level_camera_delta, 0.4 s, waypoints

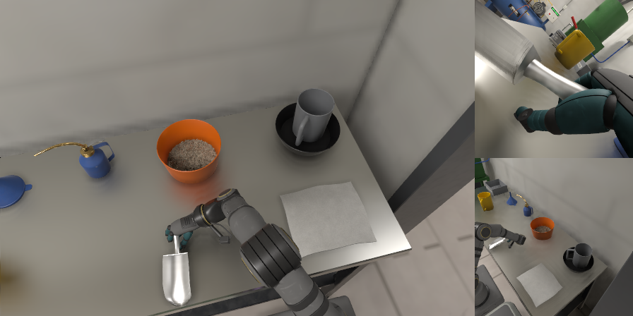R -181 946 326, -41 91 -10, -88 -42 -22, 0, tips 40 28 102, 16 33 60, 7 35 57. Camera 963, 0 84 54, 100 0 0

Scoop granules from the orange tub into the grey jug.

R500500500500500500503t507484498i502501493m497498495
